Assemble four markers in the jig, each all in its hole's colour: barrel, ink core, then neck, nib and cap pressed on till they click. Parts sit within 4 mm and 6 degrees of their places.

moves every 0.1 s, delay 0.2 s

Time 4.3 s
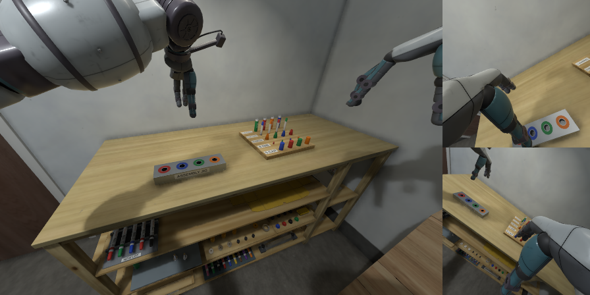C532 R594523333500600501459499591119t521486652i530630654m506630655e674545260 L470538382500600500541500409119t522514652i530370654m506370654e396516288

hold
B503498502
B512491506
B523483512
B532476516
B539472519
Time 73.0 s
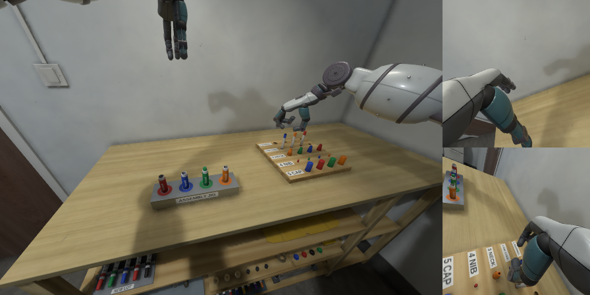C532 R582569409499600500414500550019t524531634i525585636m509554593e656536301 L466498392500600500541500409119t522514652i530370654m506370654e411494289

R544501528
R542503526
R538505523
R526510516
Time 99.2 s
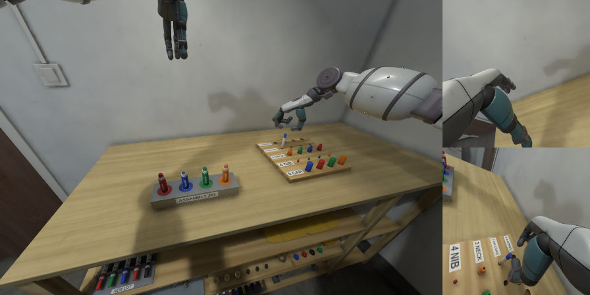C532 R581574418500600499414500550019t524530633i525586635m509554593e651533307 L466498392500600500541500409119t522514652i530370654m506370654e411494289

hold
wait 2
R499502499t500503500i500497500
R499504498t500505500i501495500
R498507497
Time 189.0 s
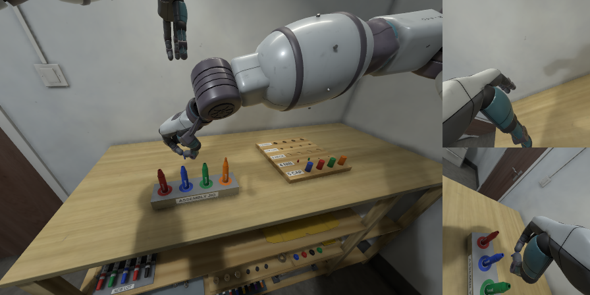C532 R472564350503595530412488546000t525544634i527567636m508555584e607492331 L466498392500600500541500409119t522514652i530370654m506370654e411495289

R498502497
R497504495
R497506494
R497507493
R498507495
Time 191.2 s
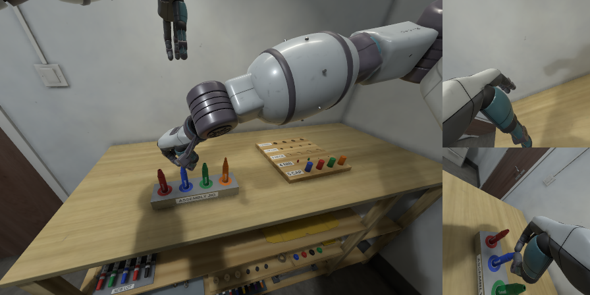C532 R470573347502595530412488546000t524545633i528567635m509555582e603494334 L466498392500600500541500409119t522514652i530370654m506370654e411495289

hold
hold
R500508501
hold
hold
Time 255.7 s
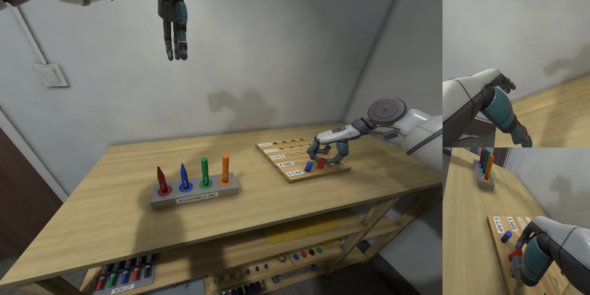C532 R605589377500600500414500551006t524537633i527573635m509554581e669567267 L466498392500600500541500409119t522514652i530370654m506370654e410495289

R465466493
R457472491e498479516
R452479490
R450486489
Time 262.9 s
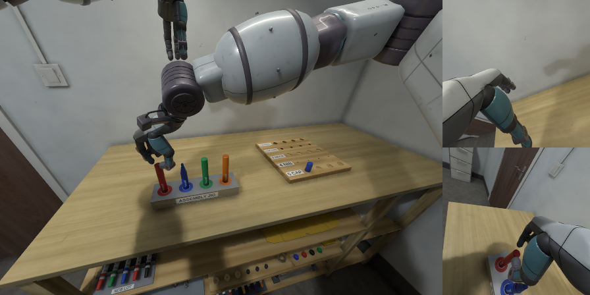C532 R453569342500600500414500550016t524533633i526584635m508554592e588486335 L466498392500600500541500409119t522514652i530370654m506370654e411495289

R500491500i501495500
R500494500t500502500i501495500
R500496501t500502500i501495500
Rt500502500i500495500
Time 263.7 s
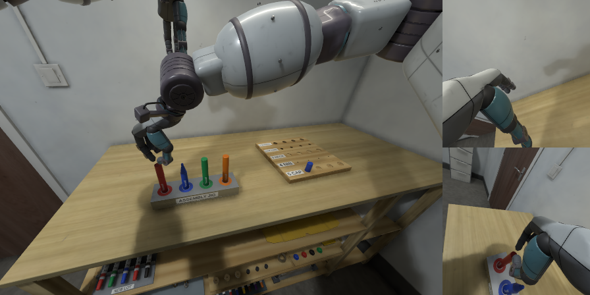C532 R453565342500600500414500550002t524540633i527571636m508554593e589485334 L466498392500600500541500409119t522514652i530370654m506370654e411495289

R500506500t500504500
R500507500t500505500i500497500
R500508500t500505500
R500509500t500505500
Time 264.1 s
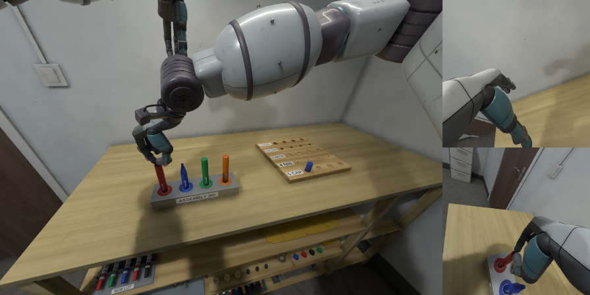C532 R453568342500600500414500550000t524545634i528566636m508554593e588485335 L466498392500600500541500409119t522514652i530370654m506370654e411495289

R501510500t500505500
R501512500t500500499i500499500e499507504
R500513500t501502498i501496498m500500497
R501514501t501505497i501494498m500499496
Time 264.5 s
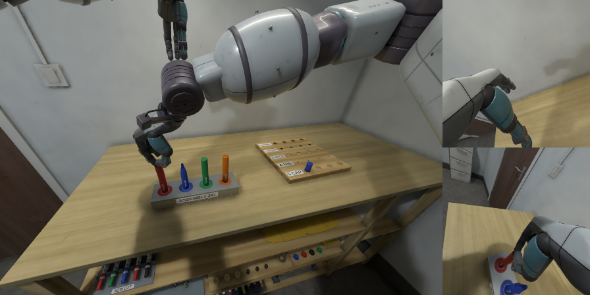C532 R453569343499600500414499550000t524549633i528565635m508554593e588486336 L466498392500600500541500409119t522514652i530370654m506370654e410495289

R501513501m500500496
Rm500500496
Rm500500496
Rm500500496
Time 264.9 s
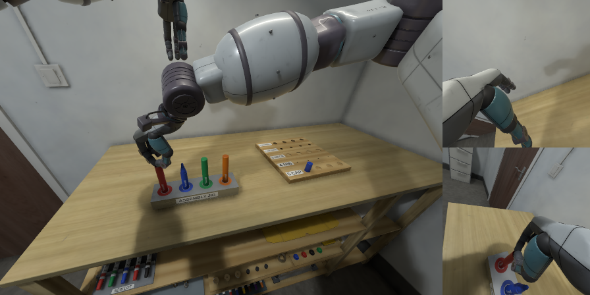C532 R452569343499600500414499550000t524548631i528563633m508554588e588487336 L466498392500600500541500409119t522514652i530370654m506370654e410495289

R501510501
R501499501t501499500i500503501m500500501
R503486501t500488504i497517503m500499504
R509472503t500481502i496525502m500498505
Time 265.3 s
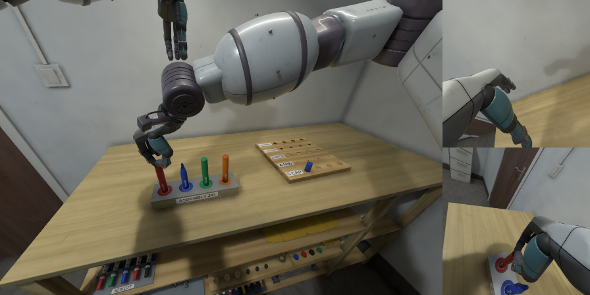C532 R453569342499600500414499550000t524548631i528563633m508554584e588486335 L466498392500600500541500409119t522514652i530370654m506370654e410495289

R519465504t500482502i497521501m500501507e525496489
R534474507t500488501m500501505e538507489
R546489511t500495499
R552501513
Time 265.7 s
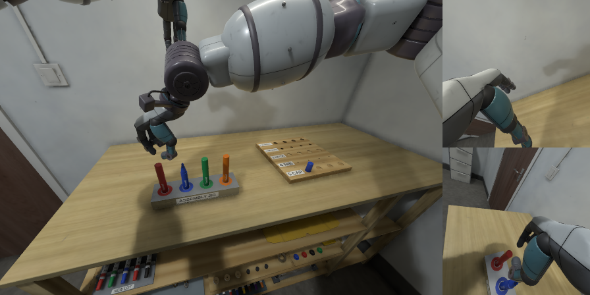C532 R459558344500600500414500550021t524529634i525588635m508554591e599485331 L466498392500600500541500409119t522514652i530370654m506370654e411495289

R552508513
R551509512e549529484
R551510512e547531482
R551511512e545533480
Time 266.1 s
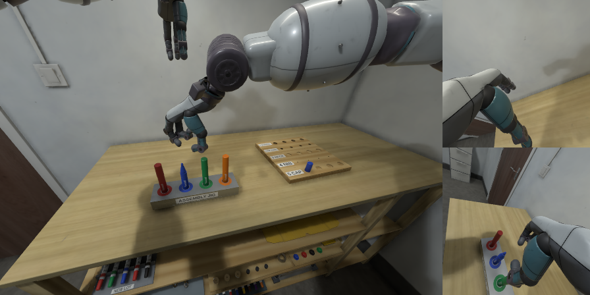C532 R481558349499600500414499550025t524526633i525590635m508554593e621496323 L466498392500600500541500409119t522514652i530370654m506370654e410495289

R551511512e543534478
R552510512e541535475
R552510512e537536474
R551510512e535538473
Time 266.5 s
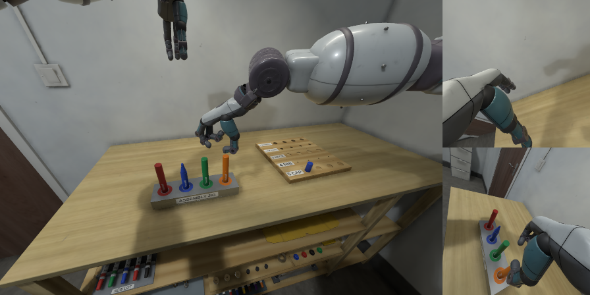C532 R506563355499600500414499550025t524526633i525590635m508554593e641511313 L466498392500600500541500409119t522514652i530370654m506370654e410495289

R551511513
R551511513
R551510513
R551509513
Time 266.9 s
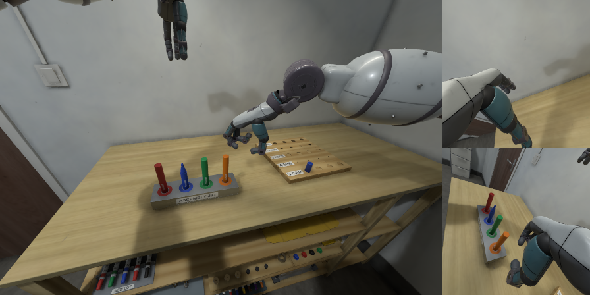C532 R529568360499600500414499550025t524526633i525590635m508554593e655528301 L466498392500600500541500409119t522514652i530370654m506370654e410495289

R551510512
R551511513
R551510513
R552510513
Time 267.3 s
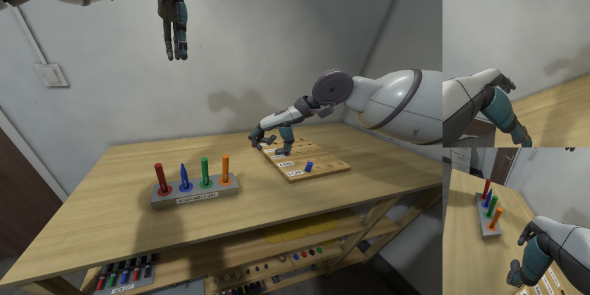C532 R548572364499600500414499550025t524526633i525590635m508554593e663544288 L466498392500600500541500409119t522514652i530370654m506370654e410495289

R552510513
R551510513e507520479
R550510513
R548511512
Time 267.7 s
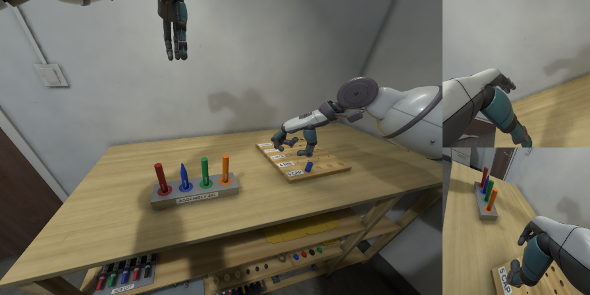C532 R571577370499600500414499550025t524526633i525590635m508554593e667556278 L466498392500600500541500409119t522514652i530370654m506370654e410495289

R543513511
R529516508
R515516504
R505512502
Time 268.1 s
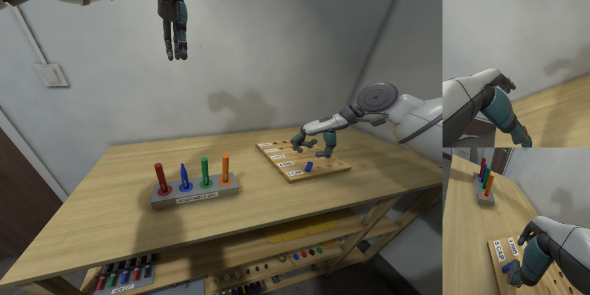C532 R591583374499600500414499550025t524526633i525590635m508554593e668563271 L466498392500600500541500409119t522514652i530370654m506370654e410495289

R501507501
hold
hold
hold
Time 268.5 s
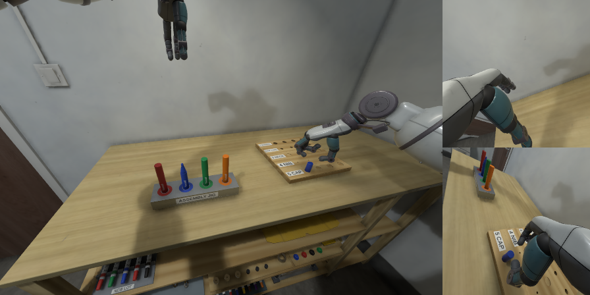C532 R593587375500600500414500550025t524526633i525590635m508554593e669564270 L466498392500600500542500409119t522514652i530370654m506370654e411495289

hold
R499500500
hold
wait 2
R499502499t500503500i500496500
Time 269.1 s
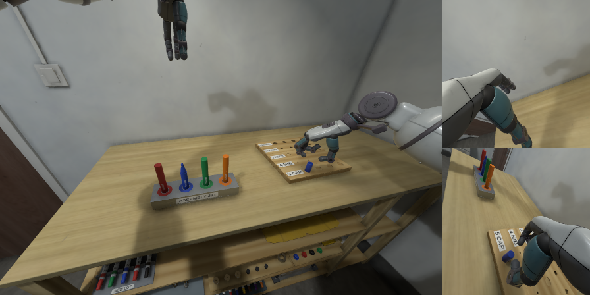C532 R592587375500600500414500551025t524526633i525590635m508554593e669564271 L466498392500600500541500409119t522514652i530370654m506370654e411495289

R498505498t500505500i501495500
R498508497i501495500
R498511497t500503500i501495500
R499512498t500502500i500495500
R499512498t500502500i500495500
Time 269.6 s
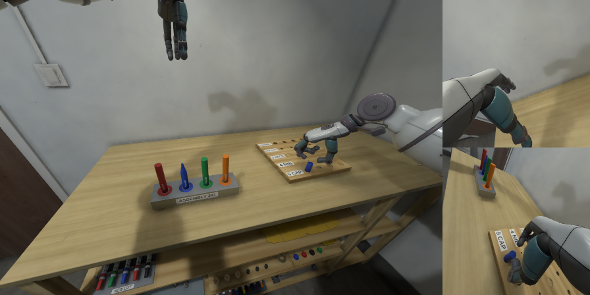C532 R592590374500600500414500551017t524531633i526584635m508554593e669565269 L466498392500600500541500409119t522514652i530370654m506370654e411495289

R499510499t500503500i501495500
R500507500t500503500i501495500
R500504500t500504500i501495500
Rt500504500i500495500
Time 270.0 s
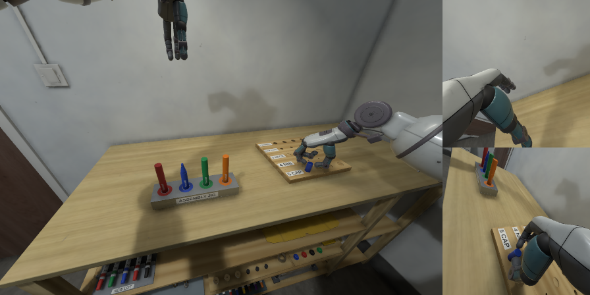C532 R591594373500600500414500550011t524534633i526578635m508554593e669566268 L466498392500600500541500409119t522514652i530370654m506370654e411495289

Rt500504500i500495500
Rt500500499i500499499m500500499
Rt500502498i500497497m500500496
Ri501497497
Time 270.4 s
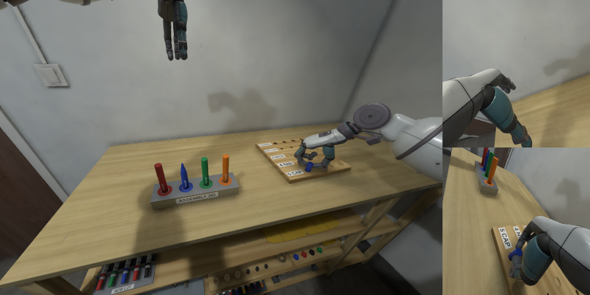C532 R591595373500600500414500551007t524536634i527574636m508554593e669567268 L466498392500600500541500409119t522514652i530370654m506370654e411495289

Rt501505499i501496499m500500496
Rm500500496
Rm500500496
Rt500504499i500495498m500500496
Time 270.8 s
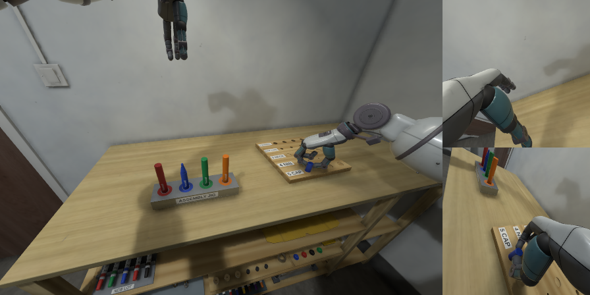C532 R591595373500600500414500551006t524537633i527574635m509554588e669567268 L466498392500600500541500409119t522514652i530370654m506370654e411495289

R500499500m500500496
R500494500e501496500
R498487500m500500496e500493504
R492478498e499491508
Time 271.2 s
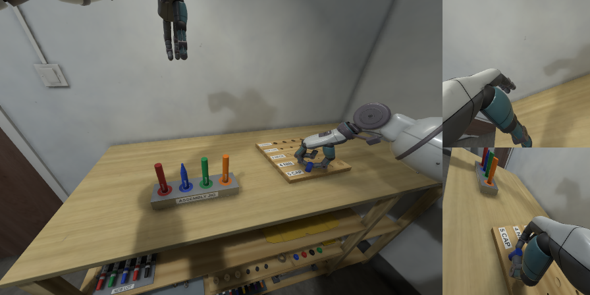C532 R591594373500600500414500551006t524537633i527573635m509554583e669566268 L466498392500600500541500409119t522514652i530370654m506370654e411495289

R484470497
R471469494m500502499
R459473492
R453479491
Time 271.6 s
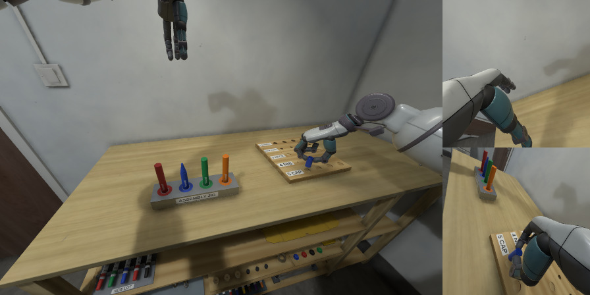C532 R584582372500600500414500551007t524537633i527573635m509555579e668561273 L466498392500600500541500409119t522514652i530370654m506370654e411495289

R451483490
R450485490
R450485490
R450484490
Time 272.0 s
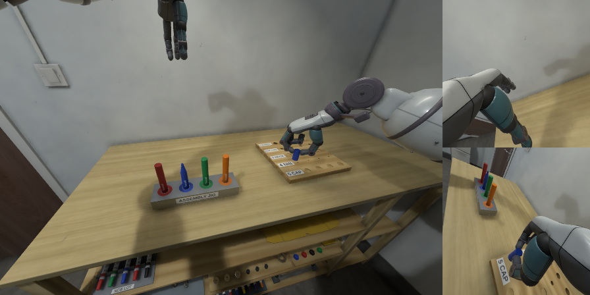C532 R563574368501600500414501551007t524537633i527573635m509556579e666550283 L466498392500600500542500409119t522514652i530370654m506370654e411495289

R450485489
R450485490
R450485490
R450485490e477463528
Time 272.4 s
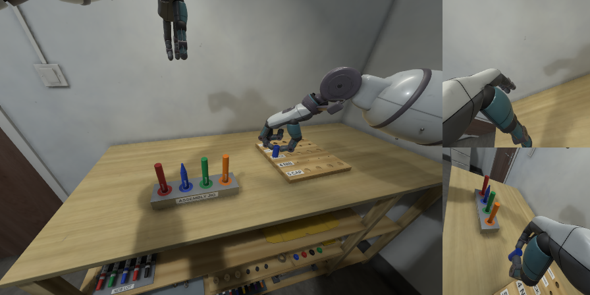C532 R541567363501600500414501551007t524537633i527573635m509556579e660535295 L466498392500600500542500409119t522514652i530370654m506370654e411494289

R450485490e474464528
R450485490e472464527
R450484490e469464526
R450485490
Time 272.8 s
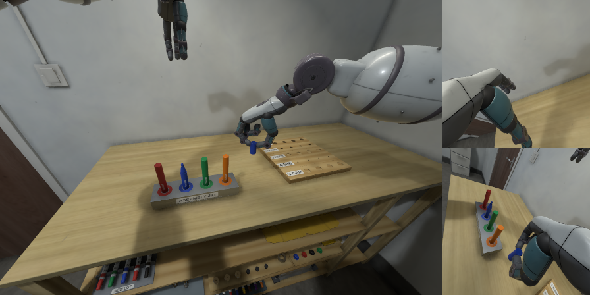C532 R522562360501600500414501551007t524537633i527573635m509556579e648518307 L466498392500600500542500409119t522514652i530370654m506370654e411495289

R450485490
R450484490
R450485490
R450488490e457470519
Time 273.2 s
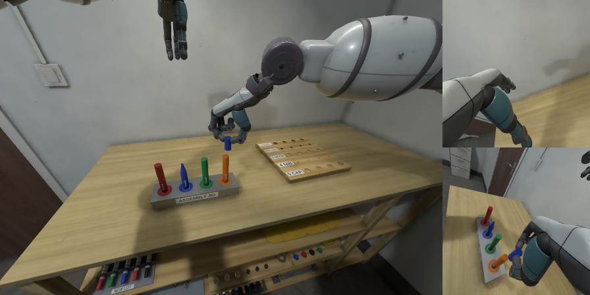C532 R500555355501600500414501550007t524537633i527573635m509556579e632501317 L466498392500600499542500409119t522514652i530370654m506370654e411494289

R451493490e457475518
R457503491e462482516
R467514493
R481519496
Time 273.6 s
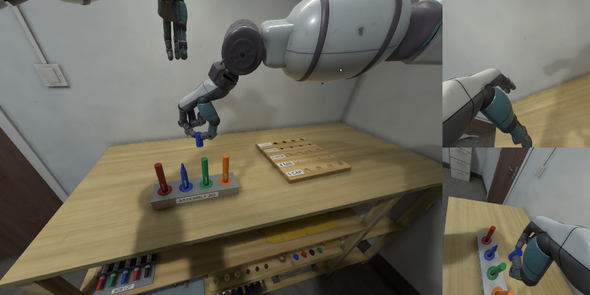C532 R479551351501600500414501550007t524537633i527573635m509556579e614489325 L466498392500600499541500409119t522514652i530370654m506370654e411494289

R493519499
R500514500
R502508500
hold
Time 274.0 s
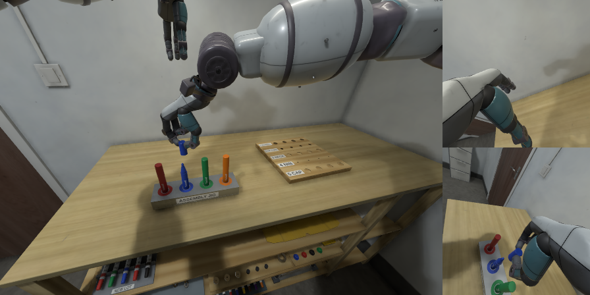C532 R471558350500600500414500550007t524537633i527573635m509556579e608489328 L466498392500600500541500409119t522514652i530370654m506370654e411495289

hold
R499500500
hold
hold
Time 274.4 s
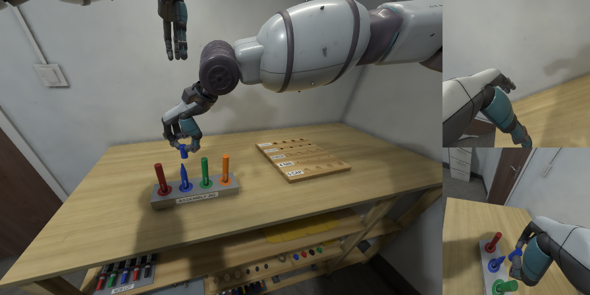C532 R472560350500600500414500550007t524537633i527573635m509556579e608489328 L466498392500600500541500409119t522514652i530370654m506370654e411495289

hold
hold
R499501497
R498503495
R497504493
